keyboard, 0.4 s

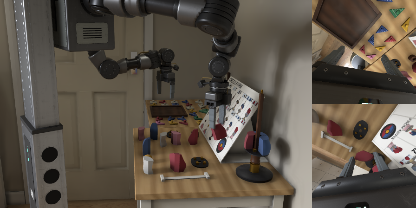R 225 380 1135, 1 100 -2, 64 1 77, 56. L 54 414 1724, 0 100 0, 53 0 -85, 110. Base. Camera 556, 0 26 96, 100 -1 0

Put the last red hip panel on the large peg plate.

R> d21 r34 s55 i7 e36 l5 x4
